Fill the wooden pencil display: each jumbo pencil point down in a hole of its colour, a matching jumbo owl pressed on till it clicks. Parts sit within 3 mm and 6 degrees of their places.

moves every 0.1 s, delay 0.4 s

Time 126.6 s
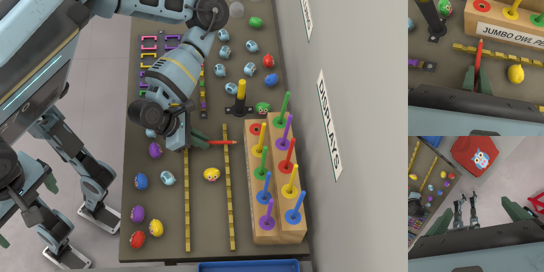C558 R428705338500600500443500418110e374686296 L508797431571571503500505400009e508736491

L517475502537536501500e504461503
L519477502537537501500e502461506
L520478503536537501500e499463507
L521479503536536501500e498465509
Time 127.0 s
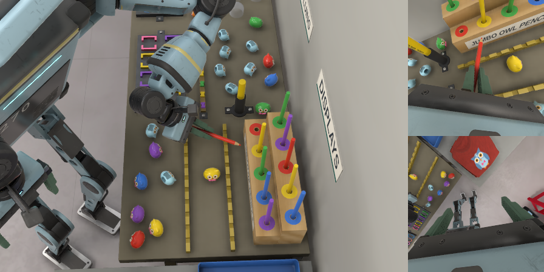C558 R428705338500600500443500418110e374686296 L510785431570571503458544421009e512721490

L522479502537536501500e497467509
L522479502537537501500e495467509
L523481503537537501500e494471508
L525484503537537501500e493474507
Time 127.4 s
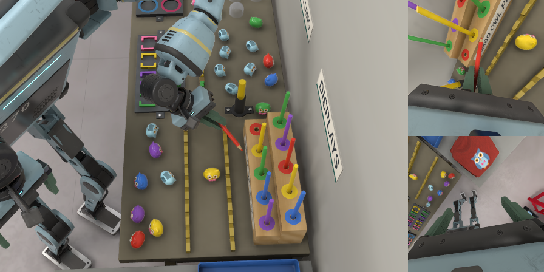C558 R428705338500600500443500418110e374686296 L517776432570571503431569478009e513704493

L527489503537537501500e493475503
L527492503536536501500e494481504
L523494502530530500500e497494507
L517497503522522500500e500509511
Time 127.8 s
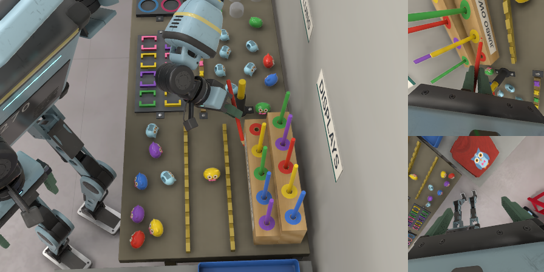C558 R428705338500600500443500418110e374686296 L528766433570571503443554562009e511690496

L510500502512512501500e501511510
hold
L500500499
L499500499500500499500
